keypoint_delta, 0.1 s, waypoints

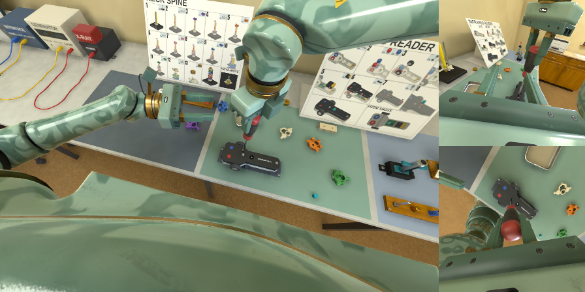R 79 342 231, 1 100 0, 80 -1 60, 28. L -26 349 287, 100 7 2, 1 2 -100, 50. Base. Camera 1362, 0 90 45, 100 0 0

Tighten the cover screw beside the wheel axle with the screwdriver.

R500504495523500519477500485 L500500501499500499499499499 B500500500
